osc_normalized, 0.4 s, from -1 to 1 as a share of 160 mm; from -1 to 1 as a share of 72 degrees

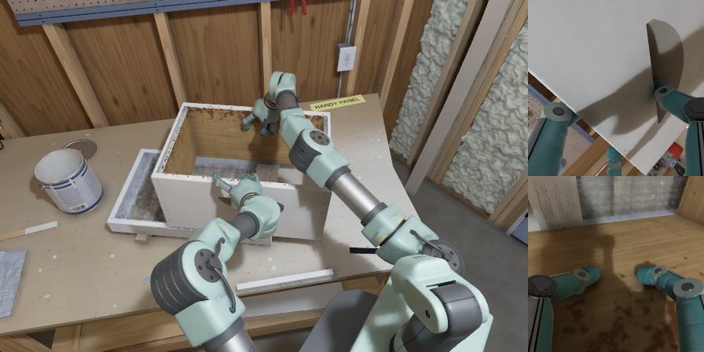R 720 -494 251, 46 0 -89, 89 -3 46, 32, tips 0 -29 147, 25 20 148, -12 1 139. L 573 -217 306, 72 -49 -49, -36 34 -87, 72, tips 0 47 150, 15 -8 146, -57 -36 148. Camera 110 250 1080, 41 -52 -75, -81 -59 -3

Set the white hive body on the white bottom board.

[-0.007, 0.002, -0.024, 0.000, 0.000, 0.000, 0.76, 0.000, 0.011, 0.001, 0.000, 0.000, 0.000, 0.000, 0.000, 0.000, -0.003, 0.000, -0.017, 0.005, -0.003, 0.002, 0.20, 0.000, 0.000, 0.000, 0.000, 0.000, 0.000, 0.000, 0.000, 0.000]
